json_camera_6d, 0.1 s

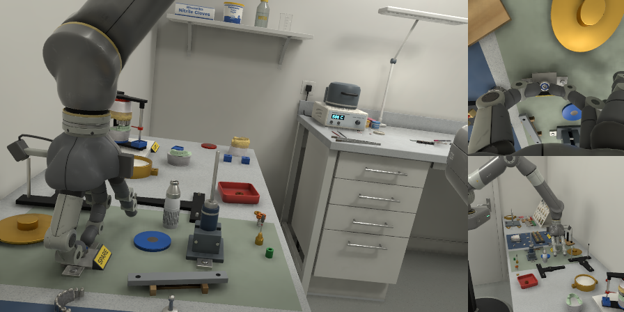R -220 134 555, -13 95 27, 6 -27 96, 12, tips 0 -21 158, 30 123 159, 0 14 160, -30 123 158. Camera 1181, 13 -96 -26
{"arm": {"position": [-0.220, 0.134, 0.555], "rotation": [-0.989, -0.146, 0.026, 0.064, -0.267, 0.961], "gripper": 0.012, "thumb": [0.000, -0.021, 0.158], "index": [0.030, 0.123, 0.159], "middle": [0.000, 0.014, 0.160], "ring": [-0.030, 0.123, 0.158]}}

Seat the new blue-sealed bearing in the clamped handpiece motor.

{"arm": {"position": [-0.221, 0.134, 0.555], "rotation": [-0.989, -0.146, 0.026, 0.064, -0.267, 0.961], "gripper": 0.008, "thumb": [0.000, -0.019, 0.157], "index": [0.030, 0.117, 0.163], "middle": [0.000, 0.012, 0.159], "ring": [-0.030, 0.119, 0.162]}}
